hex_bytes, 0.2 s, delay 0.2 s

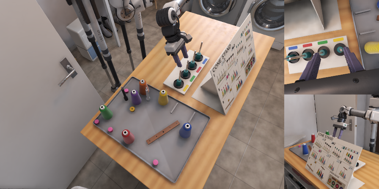R 129 626 542, 36 90 -24, -57 0 -82, 53. Base. Camera 820, -9 86 50, 99 11 0

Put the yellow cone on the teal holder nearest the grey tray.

7AEA3782B8117A9804845800800800
